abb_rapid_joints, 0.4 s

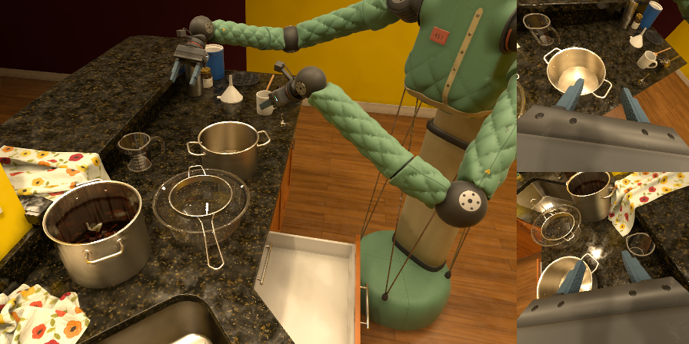R joints 29 59 -14 96 -99 62 -25, 857 -535 1237, 64 43 -64, 59 -81 4, 67. L joints 53 16 -60 109 -113 63 -7, 670 -250 1224, 7 -79 -61, -99 -11 4, 67. Torso joints 915. Camera 1318 665 1799, -43 -66 -61, -84 54 0
T_ROB_R: MoveAbsJ [29.0,58.7,-14.4,96.4,-98.9,61.8,-25.1], vmax, fine, tool0;
T_ROB_R: g_MoveTo 67.0;
T_ROB_L: MoveAbsJ [52.9,15.7,-60.1,108.7,-113.4,63.3,-6.6], vmax, fine, tool0;
T_ROB_L: g_MoveTo 67.0;
Set_torso [915.1];

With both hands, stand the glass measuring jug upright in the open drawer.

T_ROB_R: MoveAbsJ [31.1,54.2,-16.7,88.4,-101.7,57.7,-30.4], vmax, fine, tool0;
T_ROB_R: g_MoveTo 53.0;
T_ROB_L: MoveAbsJ [52.6,7.4,-63.9,100.7,-113.1,60.9,-10.2], vmax, fine, tool0;
T_ROB_L: g_MoveTo 53.0;
